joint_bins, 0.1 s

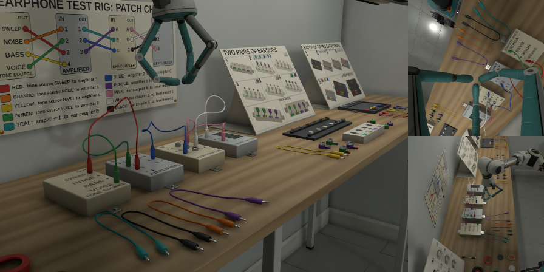R joints 114 50 -91 97 107 -107 53, 589 -293 199, -13 -2 -99, 99 -6 -13, 13, tips 0 -14 164, 11 6 165, -11 6 165. Torso joints 257. Base. Camera 67 282 318, 62 -75 -25, -77 -64 0

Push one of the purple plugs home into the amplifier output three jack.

125 135 124 137 126 132 123 33 128 128 128 128 128 128 128 128 128 128 128 128 128
